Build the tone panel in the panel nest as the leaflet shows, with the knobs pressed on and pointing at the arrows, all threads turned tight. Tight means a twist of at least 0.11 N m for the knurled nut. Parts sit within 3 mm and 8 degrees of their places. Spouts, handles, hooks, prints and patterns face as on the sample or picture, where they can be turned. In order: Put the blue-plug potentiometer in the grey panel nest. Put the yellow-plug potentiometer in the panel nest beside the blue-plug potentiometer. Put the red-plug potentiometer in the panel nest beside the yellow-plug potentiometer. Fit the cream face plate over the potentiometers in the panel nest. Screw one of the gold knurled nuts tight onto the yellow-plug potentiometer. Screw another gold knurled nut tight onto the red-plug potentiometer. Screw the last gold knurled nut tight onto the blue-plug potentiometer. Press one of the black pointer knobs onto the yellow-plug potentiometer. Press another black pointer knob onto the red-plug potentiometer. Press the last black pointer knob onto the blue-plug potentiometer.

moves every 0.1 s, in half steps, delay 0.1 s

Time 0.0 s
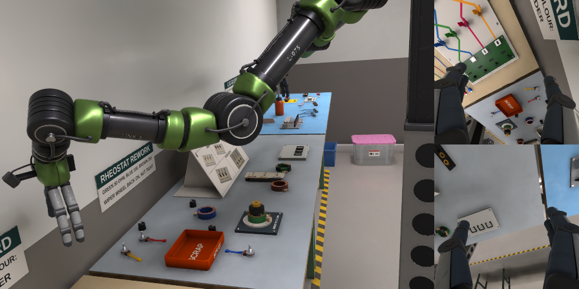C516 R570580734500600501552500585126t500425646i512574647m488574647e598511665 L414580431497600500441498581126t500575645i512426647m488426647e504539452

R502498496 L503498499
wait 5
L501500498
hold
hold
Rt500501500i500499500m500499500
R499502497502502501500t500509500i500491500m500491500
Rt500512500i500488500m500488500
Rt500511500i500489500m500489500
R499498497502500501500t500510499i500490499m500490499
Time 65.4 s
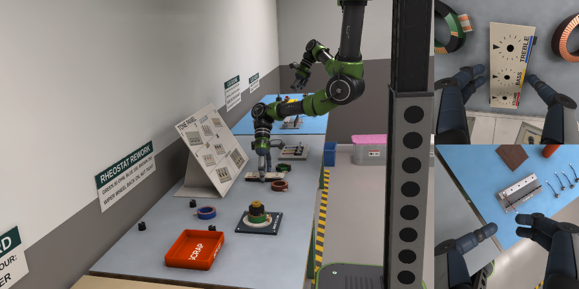C516 R600581782482587546569477569027t500477630i512521631m488521631e638551686 L534634616501600501474501404073t500546646i512455647m488456647e602551581

Lt500497500i500504500m500504500
Lt500496500
Lt500496500i500504500m500505500
Lt500496500i500505500m500505500
Lt500495500i500505500m500505500
Lt500495500i500505500m500505500
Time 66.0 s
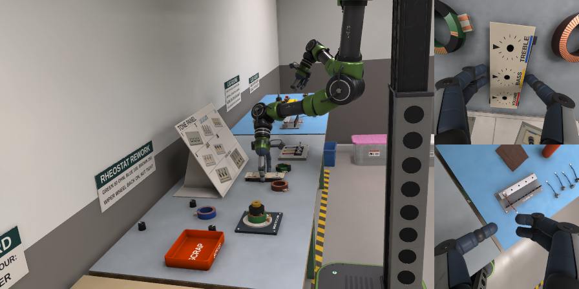C516 R600581782482587546569477569027t500477630i512521631m488521631e638551686 L534634616501600501474501404064t500541646i512459647m488461647e602551581

Lt500495500i500505500m500505500
Lt500495500i500505500m500505500
Lt500498500i500506500m500505500
Li500501499m500501499
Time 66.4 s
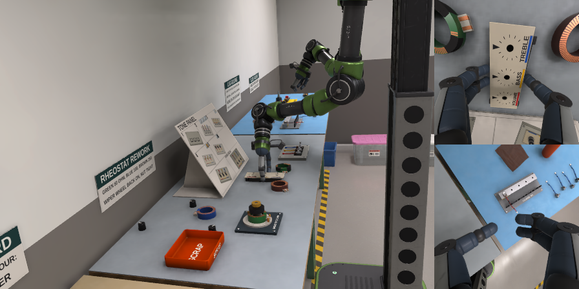C516 R600581782482587546569477569027t500477630i512521631m488521631e638551686 L534634616501600501474501404054t500536646i512465647m488465647e602551581

Lt500494499i500503499m500504499
Lt500489498i500506499m500506499
Lt500487497i500508499m500509499
Li500509498
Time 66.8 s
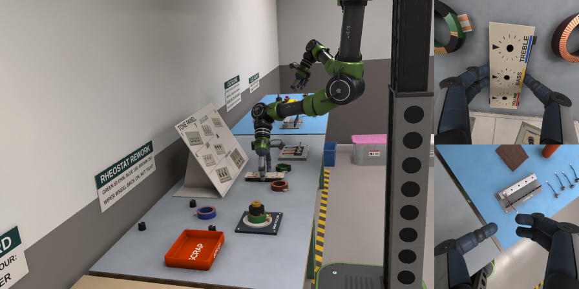C516 R600581782482587546569477569027t500477630i512521631m488521631e638551686 L534634616501600501474501404051t500534645i512466647m488466647e602551581

Lt500489498i500510498m500511498
Lt500493499i500510499m500510498
Lt500493499
Lt500493499i500507500m500506500
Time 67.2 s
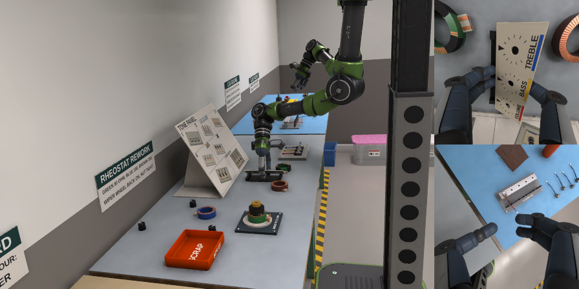C516 R600581782482587546569477569027t500477630i512521631m488521631e638551686 L534634616501600501474501404027t500522643i512477645m488478645e602551581

L503496499t500494499i500506499m500506499
L507478504503496504500t500495499i500506499m500506499
L516456513509488509500t500495499i500505499m500505499
L537444532520474517500t500496500i500504500m500505500
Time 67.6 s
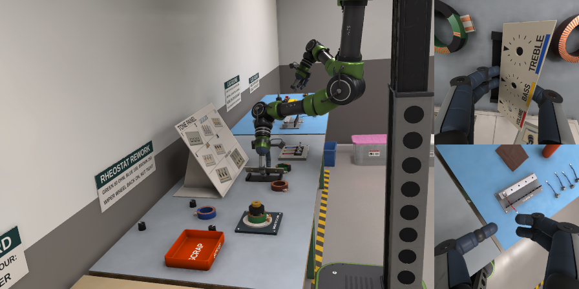C516 R600581782483587546569477569027t500477630i512521631m488521631e638551686 L534632616500600502475502403016t500516642i512483645m488483644e602551580

L557442551532458525500t500496500i500504500
L578448568541446525500t500496500i500504500m500504500
L585454581548436520500t500504503i500499502m500498502
L577466575542442510500t500502503i500501502m500500502
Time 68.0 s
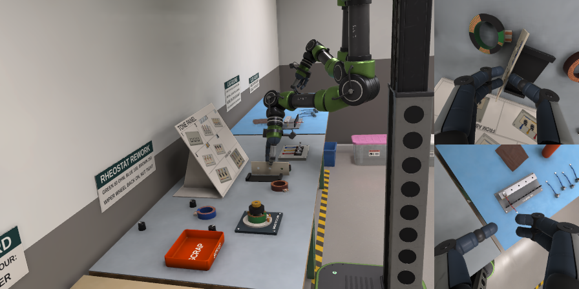C516 R600581782482587546569477569027t500477630i512521631m488521631e638551686 L545622628481596520502521402008t500512643i512487645m488487645e613551570

L547482549t500501503i500502502m500501502
L520492522513484497500t500498501i500504500m500503501
Lt500496500i500505500m500505500
Lt500495500i500505500m500505500
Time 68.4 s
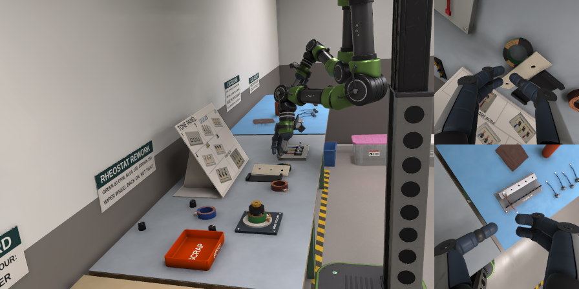C516 R600581782482587546569477569027t500477630i512521631m488521631e638551686 L551619634475593528517532407008t500513645i512489647m488488647e614550568

Lt500495500i500505500m500505500
Rt500499501i500501501m500501501 Lt500495500i500505500m500505500
Rt500491508i500509507m500509507 Lt500499499i500502499m500502499
Rt500473516i500526516m500526516 Lt500495498i500505498m500505498
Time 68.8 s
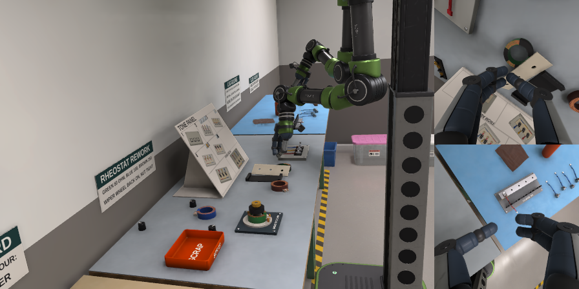C516 R600581782482587546569477569028t500477630i512522631m488522632e638551686 L551619634476593528517533407000t500507645i512494647m488494647e614550568

Rt500461515i500540515m500539515 Lt500491496i500508497m500507497
Rt500461508i500542507m500542507 Lt500490496i500508497m500508497
Ri500528501m500528501
Rt500485498m500515498
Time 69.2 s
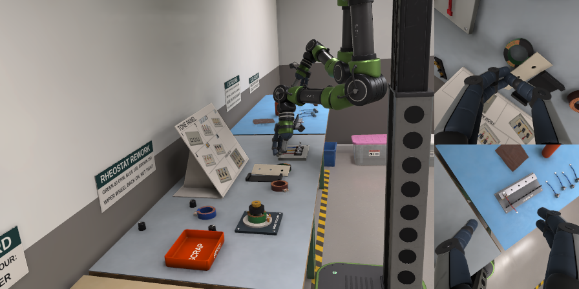C516 R600581782482587546569477569121t500431647i512569647m488569647e638551686 L551619634476593528517533407000t500504644i512497646m488497645e614550568

Ri500505499m500505499
hold
R497500492t500506500i500495500m500494500 L499496493499500502500t500496499i500503499m500503499
R486506475497496501500t500513500i500488500m500488500 L493490474497498505500t500500501i500501500m500500501
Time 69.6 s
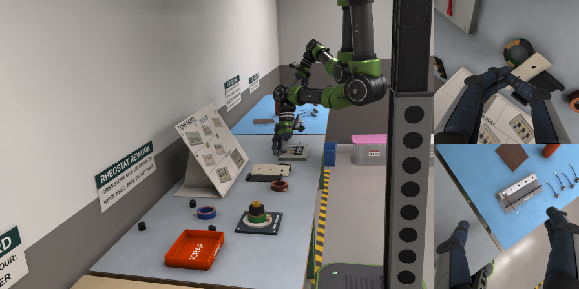C516 R600581782482587546569477569126t500425645i512574647m488574647e638551686 L551619634476593528517533407000t500504644i512497646m488497645e614550568

R472514454495494502500t500512500i500488500m500488500 L486482448495498509500t500501500i500501500
R454524427493490505500t500511500i500489500m500489500 L474472418493496514500t500499499m500501499
R440530407492486507500t500511500i500489500m500489500 L465464397491496518500t500498499m500502499
R432536391489484508500t500512500i500489500m500489500 L459460381487494518500i500502499
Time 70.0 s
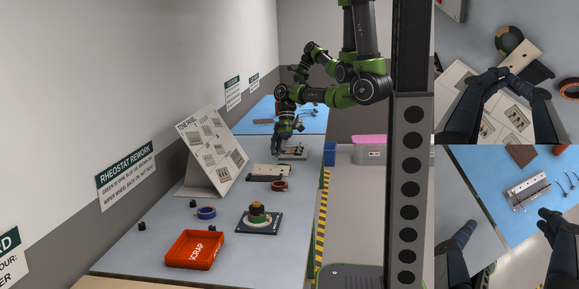C516 R595584774480588543566480572102t500440646i512559647m488559647e639551682 L547616625471592525517531406000t500506645i512496646m488496646e617550565

R425538386489482508500t500511500i500489500m500489500 L457458373485494517500
R424542385489482508500t500511500i500489500m500489500 L456456370482494513500
R422542384489482508500t500511500i500489500m500489500 L453456371480494512500
R422542384487482507500t500511500i500489500m500489500 L452454373478494509500
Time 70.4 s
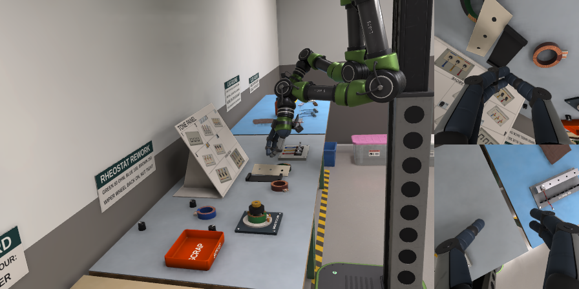C516 R580592752471589534558488580071t500456646i512544647m488544647e645550670 L539608601462591515518523404000t500505645i512497646m488496646e629547562

R422542384486482506500t500512500i500488500m500488500 L453456371477494506500
R424542385486482506500t500512500i500488500m500488500 L451456370478494504500
R427544383486484506500t500512500i500488500m500488500 L451456370479494503500
R431544380486484506500t500513500i500487500m500487500 L451456370479494503500
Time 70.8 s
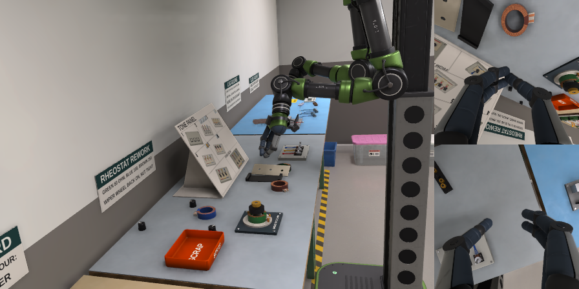C516 R568598734466591525551495586046t500468646i512532647m488532647e649549668 L532601581459591504520513403000t500505645i512497646m488496646e632547566

R437542376483486507500t500513500i500487500m500487500 L457456368477494502500
R442542375483486507500t500503499i500498499m500498499 L463456365477496502500
R449542371483488507500t500506498i500495498m500495498 L470456364478496500500
R457540368483490507500t500503500i500495500m500495500 L476456362478498500500
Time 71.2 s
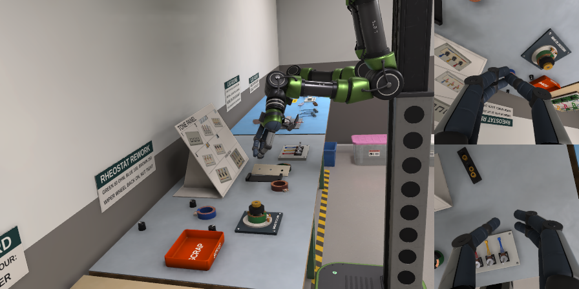C516 R558606713462591514544504590025t500480645i512521647m488521647e655549669 L525594559459591492522501403000t500505645i512497646m488496646e630548574

R463538365483490507500t500505499i500496499m500496499 L480458362478498500500
R471540362482492509500t500507498i500494499m500494499 L483458361479500501500
R474540361480492508500t500499500i500501500m500501500 L488460364479500501500
R478540361475494505500t500502500i500498500m500498500 L490464374481500502500
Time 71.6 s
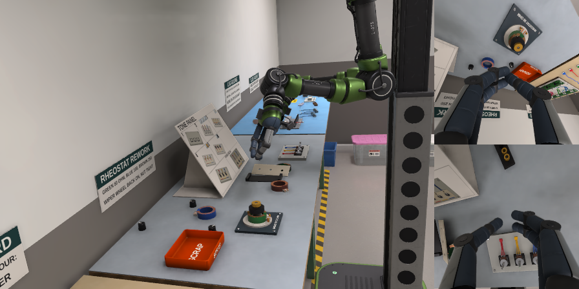C516 R551613689458591503539514591012t500486644i512516645m488516645e660548673 L522587535460590481523490403000t500505645i512497646m488496646e625549580

R477538363469492504500t500497501i500502501m500502501 L492470391482498500500
R476540365459490502500t500503500i500498500m500498500 L493476416486498502500
R475542368449486499500t500507498i500495499m500495499 L496482442490500502500
R470544377436484494500t500498501i500500501m500500501 L498490468
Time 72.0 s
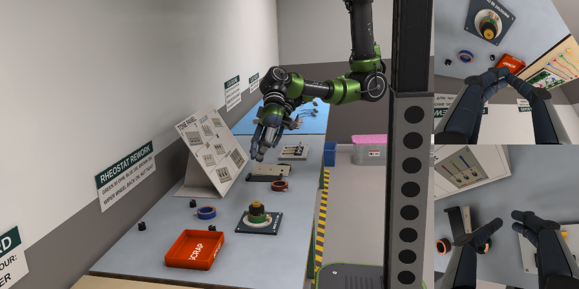C516 R548620665458589485534532588013t500486644i512516646m488516646e660548679 L521582517460587473523481405000t500505645i512497646m488496646e619550581

R470542391429482493500i500501501 L500494487497500501500
R470536413427482494500 L501498498
R474526435435484496500m500501500
R479516458447488498500
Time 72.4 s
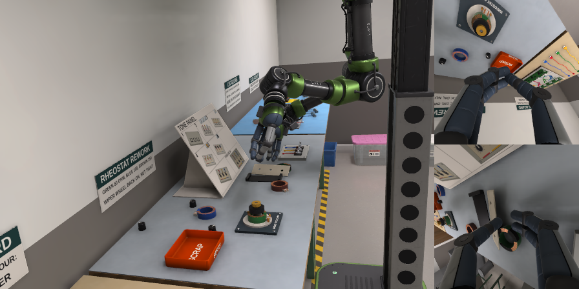C516 R543627646465577447528562573015t500484645i512515647m488516647e645551682 L520581514459587472523480405000t500505645i512497646m488496646e617550581

R486510475462492499500
hold
R500500496491498500500
hold
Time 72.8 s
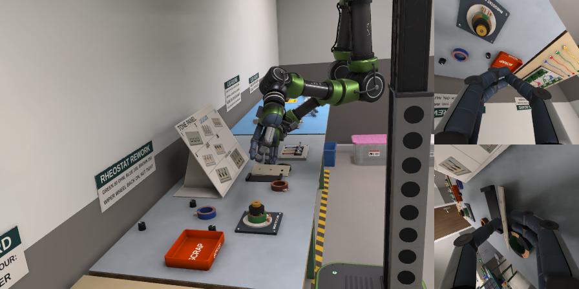C516 R541629641469565431526576559015t500483645i512515647m488516647e629550683 L520581514459587471523480405000t500505645i512497646m488496646e617550581

hold
hold
hold
hold
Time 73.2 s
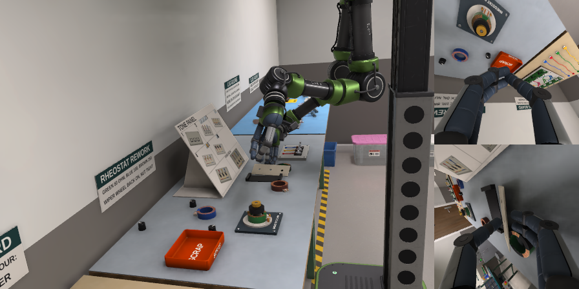C516 R541629641469564430526576559015t500483645i512515647m488516647e629550683 L520581514459587471523480405000t500505645i512497646m488496646e617550581

hold
L504498502
R503500499
hold
hold
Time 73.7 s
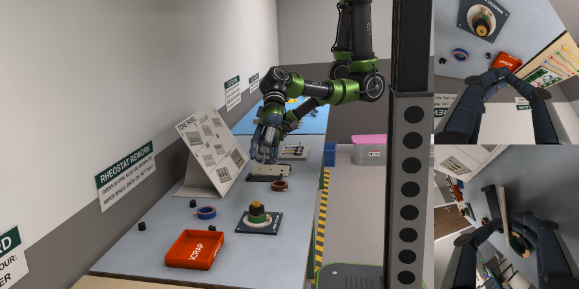C516 R541629641469564430526576559015t500483645i512515647m488516647e629550683 L520581514459587471523480405000t500505645i512497646m488496646e617550581

R497500496 L502500501
R496502491498500499500
R495504488
R494504486
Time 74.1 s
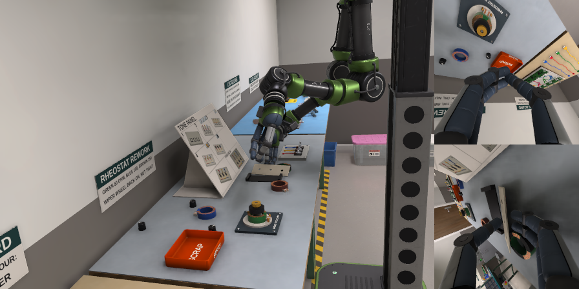C516 R540629640469564430526577559015t500483645i512515647m488516647e628550683 L520581514459587471523480405000t500505645i512497646m488496646e617550581

R492506485
R494510481
R494510481
R495508484
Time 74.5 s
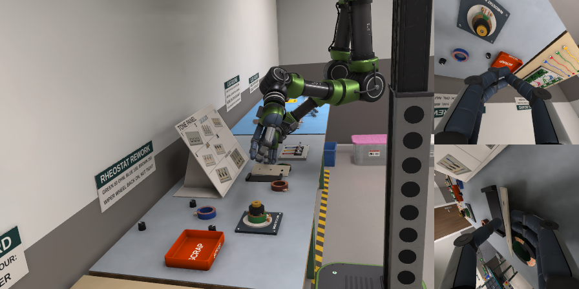C516 R539631637469564430526577559015t500483645i512515647m488516647e624550683 L520581514459587471523480405000t500505645i512497646m488496646e617550581

hold
R500502496
hold
hold
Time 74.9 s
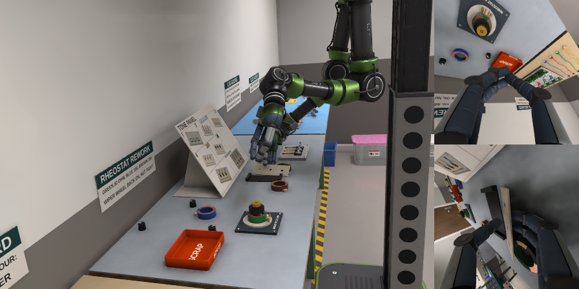C516 R538632635469564430526577559015t500483645i512515647m488516647e623549683 L520581514459587471523480405000t500505645i512497646m488496646e617550581

hold
Rt500505500i500495500m500495500
hold
Rt500505500i500495500m500495500
Rt500505500i500494500m500495500
Rt500505500i500494500m500495500
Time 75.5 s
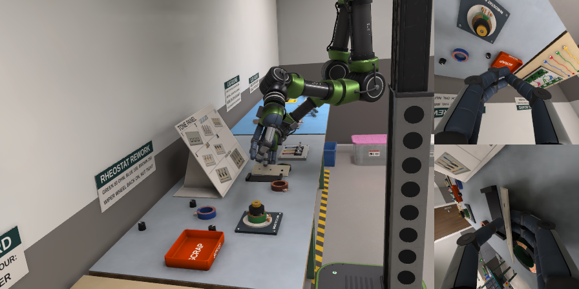C516 R538632635469564430526577559007t500488645i512512647m488512647e622549683 L520581514459587471523480405000t500505645i512497646m488496646e617550581

Rt500505500i500494500m500495500
Rt500501499i500498499m500499499
Rt500505497i500495497m500496498
R502498501t500510494i500492495m500492496
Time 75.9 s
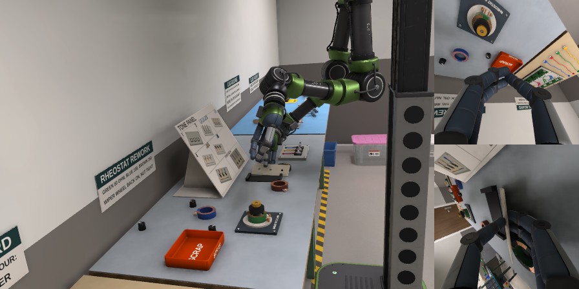C516 R538632635469564430526577559000t500491646i512508648m488508647e622549683 L520581514459587471523480405000t500505645i512497646m488496646e617550581

R502496501t500512494i500490495m500491496
R504492502m500491496
R504486504
R504478506
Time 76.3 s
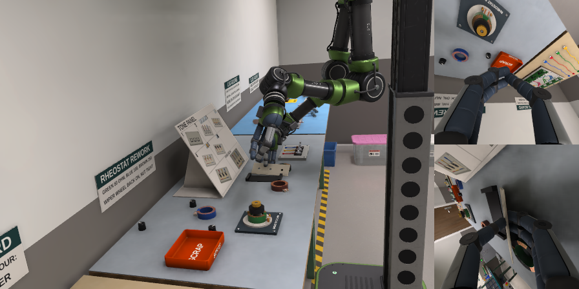C516 R538631635469564430526577559000t500492644i512507646m488508646e624550683 L520581514459587471523480405000t500505645i512497646m488496646e617550581

R504470509
R503470508
hold
R504490502
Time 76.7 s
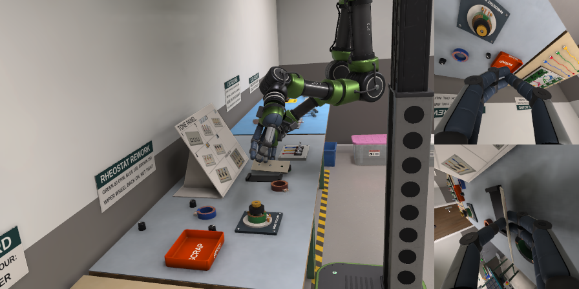C516 R538627637469564430526577559000t500492644i512507646m488508646e627550683 L520581514459587471523480405000t500505645i512497646m488496646e617550581

hold
hold
hold
R504486493513498505500
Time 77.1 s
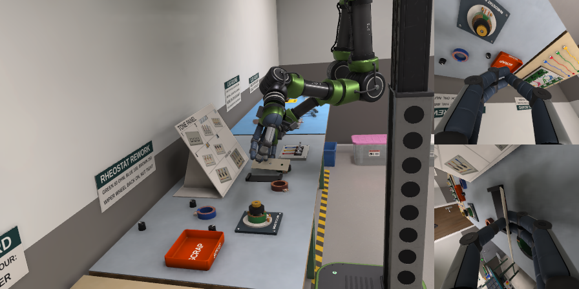C516 R539626637469564430526577559000t500492644i512507646m488508646e628550683 L520581514459587471523480405000t500505645i512497646m488496646e617550581

R504470484526494511500
R507450472545488518500
R506438465555482523500
R507432463560474528500
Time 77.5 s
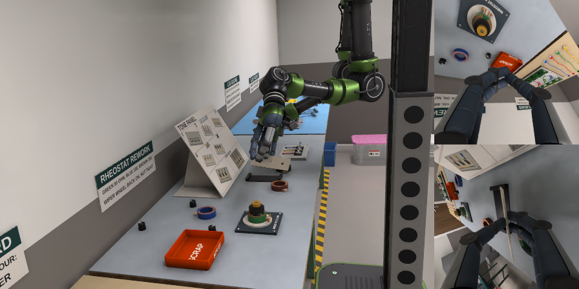C516 R539620633467575443516564575000t500492644i512507646m488508646e638551682 L520581514459587471523480405000t500505645i512497646m488496646e617550581

R505434464559468530500
R504440466557462529500
R504450470555456528500
R504460475552450526500
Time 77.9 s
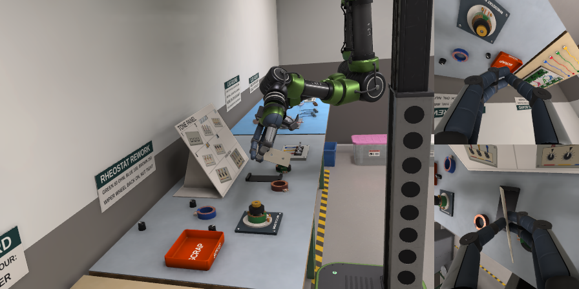C516 R540610628462585464489535593000t500492644i512507646m488508646e641551683 L520581514459587471523480405000t500505645i512497646m488496646e617550581

R504470479547446526500
R504480484544442524500
R504486488540438523500
R503494490537436521500
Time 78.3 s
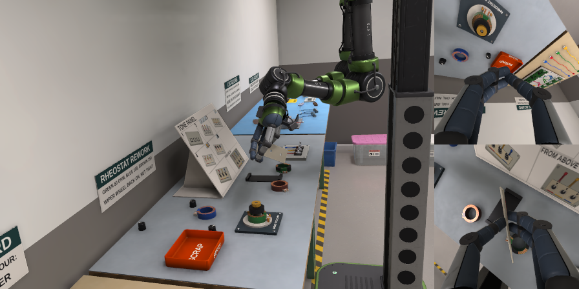C516 R540606625459587474459508591000t500492644i512507646m488508646e638551682 L520581514459587471523480405000t500505645i512497646m488496646e617550581

R502500492535434520500
R502506492533434519500
R503506490533432519500
R505510489531432518500
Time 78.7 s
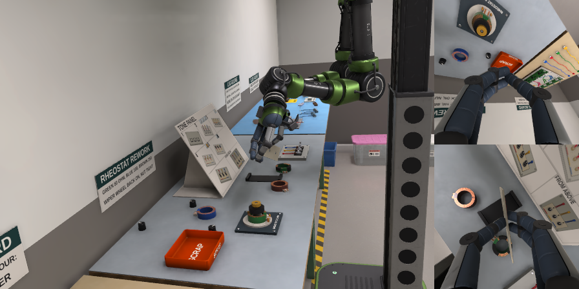C516 R540606623458587476428484568000t500492644i512507646m488508646e632551680 L520581514459587471523480405000t500505645i512497646m488496646e617550581

R505510487531432518500
R503514486531432518500
R502516483531432518500
R502520483531432518500m500490495
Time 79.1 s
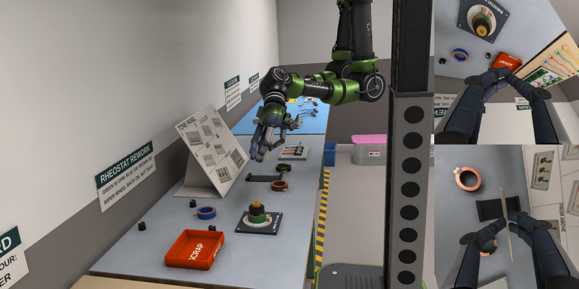C516 R540609621458587475411466530000t500492644i512507646m488508646e627550677 L520581514459587471523480405000t500505645i512497646m488496646e617550581

R503522481530432520500
R505524482529432519500
R502526483528430521500
R501528485523430521500
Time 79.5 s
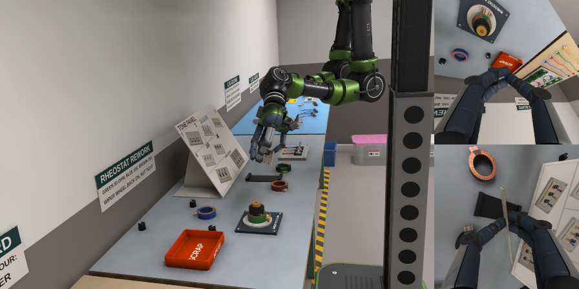C516 R540613617459587472414453480000t500492644i512507646m488507646e622549673 L520581514459587471523480405000t500505645i512497646m488496646e617550581

R500528487516428522500
R498526490506428523500
R499526493497428523500
R496526498485430526500
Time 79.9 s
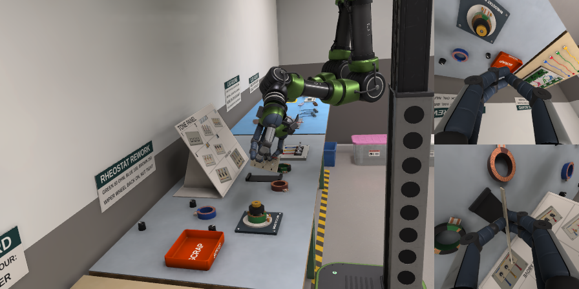C516 R540618615461584463433446448000t500492644i512507646m488507646e622549672 L520581514459587471523480405000t500505645i512497646m488496646e617550581

R496524504476434526500
R494524508467440526500
R493520510461448523500
R495518509466460519500
